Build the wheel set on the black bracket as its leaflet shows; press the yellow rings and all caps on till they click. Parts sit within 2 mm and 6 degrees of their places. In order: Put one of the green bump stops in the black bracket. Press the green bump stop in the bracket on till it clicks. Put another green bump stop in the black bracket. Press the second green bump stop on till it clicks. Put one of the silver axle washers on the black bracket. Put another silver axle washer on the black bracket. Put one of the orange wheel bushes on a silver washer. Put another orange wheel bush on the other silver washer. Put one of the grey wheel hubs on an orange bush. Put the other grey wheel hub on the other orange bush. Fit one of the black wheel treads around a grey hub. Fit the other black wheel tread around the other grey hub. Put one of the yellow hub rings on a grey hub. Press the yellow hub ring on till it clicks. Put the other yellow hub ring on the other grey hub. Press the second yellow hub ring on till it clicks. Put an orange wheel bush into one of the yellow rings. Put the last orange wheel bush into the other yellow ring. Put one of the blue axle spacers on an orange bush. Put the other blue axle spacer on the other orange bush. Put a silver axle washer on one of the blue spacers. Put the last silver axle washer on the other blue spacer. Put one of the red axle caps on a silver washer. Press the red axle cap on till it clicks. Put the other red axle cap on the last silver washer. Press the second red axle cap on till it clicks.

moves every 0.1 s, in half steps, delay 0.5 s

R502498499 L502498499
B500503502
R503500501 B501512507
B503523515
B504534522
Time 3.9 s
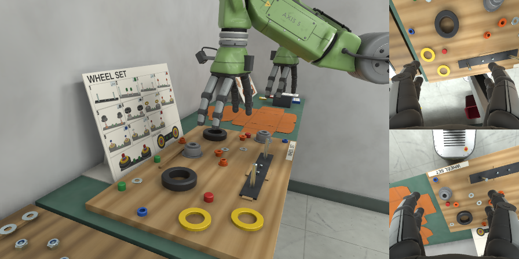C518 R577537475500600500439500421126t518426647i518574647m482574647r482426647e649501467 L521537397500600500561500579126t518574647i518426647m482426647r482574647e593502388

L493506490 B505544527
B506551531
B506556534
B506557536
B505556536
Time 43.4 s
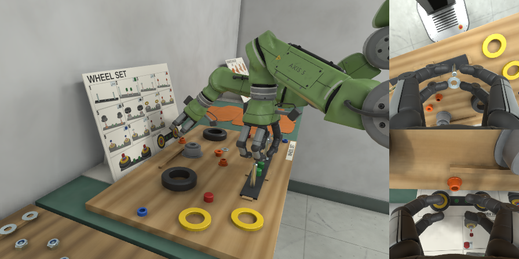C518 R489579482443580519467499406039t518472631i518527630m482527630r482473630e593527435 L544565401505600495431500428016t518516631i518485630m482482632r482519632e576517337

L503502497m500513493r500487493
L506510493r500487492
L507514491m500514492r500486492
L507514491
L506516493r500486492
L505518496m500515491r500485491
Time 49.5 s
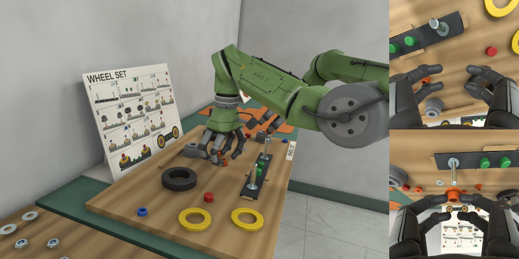C518 R558561450445580524459500409016t518483631i518515631m482513630r482486630e661513399 L522573412500600500431500428040t518528631i518473631m482473630r482527630e566521350

R501520497t500503499
R501528497i500496499m500498500r500502500
R499536498
R499552498t500502499i500497499
R502562499r500499500
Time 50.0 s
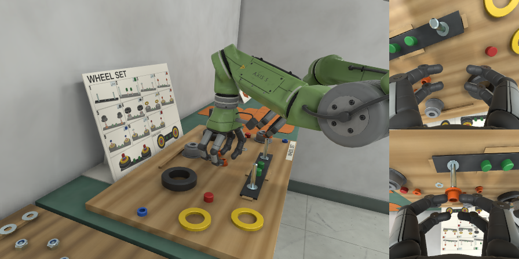C518 R557565450445580524459499409017t518483631i518515631m482514630r482486630e661516400 L522573412500600500431500428040t518528631i518473631m482473630r482527630e566521350

R502554499m500501500
R501538497i500498499
R501518497t500501499
R502506499
Re503520501
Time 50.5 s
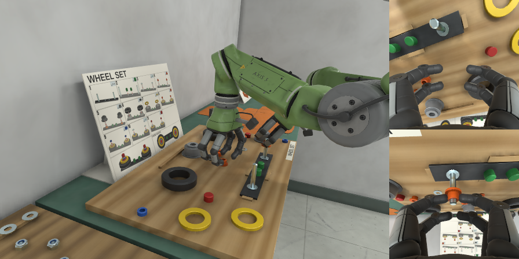C518 R557576450445580524459500409016t518483631i518515631m482512630r482488630e660518400 L522573412500600500431500428040t518528631i518473631m482473630r482527630e566521350

hold
hold
hold
hold
Re500488504
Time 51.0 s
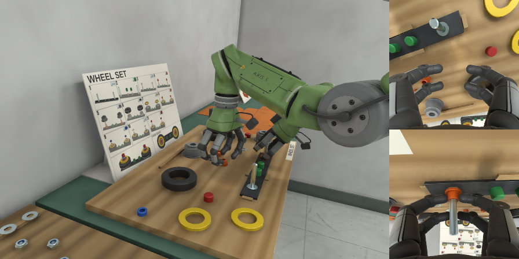C518 R557583450445580524459500409016t518483631i518515631m482513630r482487630e660519400 L522573412500600500431500428040t518528631i518473631m482473630r482527630e566521350

Rt500501500e500482504
R499498498i500499500
Rt500499500i500501500
R500498500m500501500r500499500
Rt500498500i500502500m500502500r500498500e499486503
R493490505499502498500t500497500i500503500m500503500r500497500
R484478513495504493500t500496500i500504500m500505500r500495500
R464474528493508488500t500493499i500508499m500510500r500491500 L503500507
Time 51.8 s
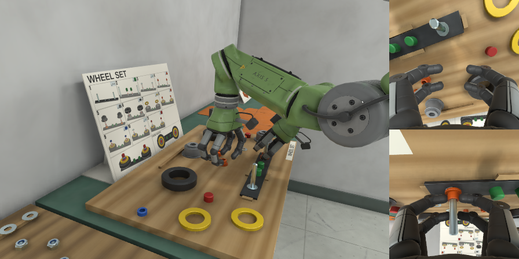C518 R557583450445580524459500409017t518482631i518516631m482513630r482487630e660520401 L522573412500600500431500428040t518528631i518473631m482473630r482527630e566521350

R442476547489510485500t500495500r500492501 L508502518
R427478562488512481500m500507501r500494501 L513506529
R423480570486512478500i500502500 L514508538
R438480573487512480500t500501500 L515508546
R463480575488510481500t500501500r500499500 L520510552
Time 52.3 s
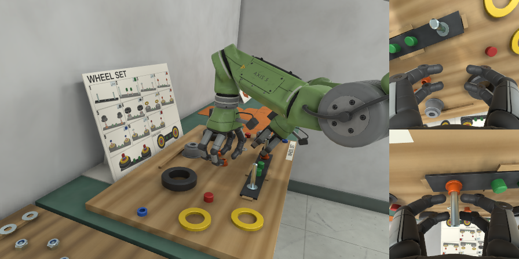C518 R554579453449583523456499410027t518477631i518520631m482518630r482481630e654522403 L522573413500600500431500428040t518528631i518473631m482473630r482527630e566521350

R501482569488510483500 L525512552
R542484562490512482500 L523514549
R572486552489512481500 L520516541
R587488545487512480500 L513516531
R595492539486512478500 L509518520
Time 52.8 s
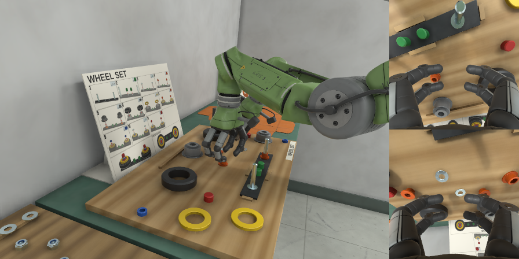C518 R538575470465592518447497415034t518475631i518525630m482525631r482476631e627528416 L526575422500600499431500428040t518528631i518473631m482473630r482527630e565520355

R597494539486514478500 L504520509
R587498535487512480500 L502512504
R574506529489510481500
R552514519494508485500 L501498497
R527520508496504491500
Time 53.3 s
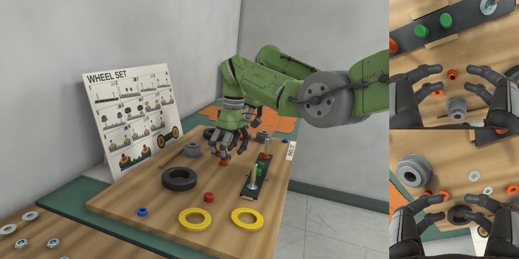C518 R556572486485599508437497422034t518475631i518525630m482525631r482475631e616525425 L531580434500600499431500428040t518528631i518473631m482473630r482527630e563519365

R509518501498502496500
hold
hold
hold
hold
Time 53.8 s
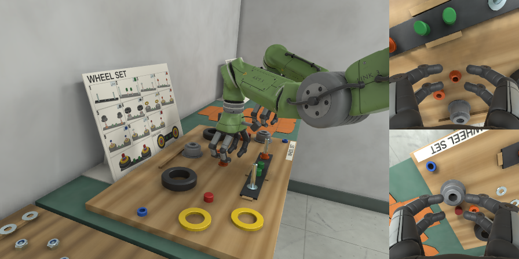C518 R573574493499600500431499428034t518475631i518525630m482525631r482475631e614523429 L531582435500600500431500428040t518528631i518473631m482473630r482527630e563519365

hold
Rt500499500i500501501m500501500
Rt500492507i500508508m500508507r500492507
Rt500478515i500524516m500525516r500475516
Rt500461515i500536515m500537515r500463515
Rt500461508i500539508m500539508r500461508
Rt500474501i500526501m500526501r500474501
hold
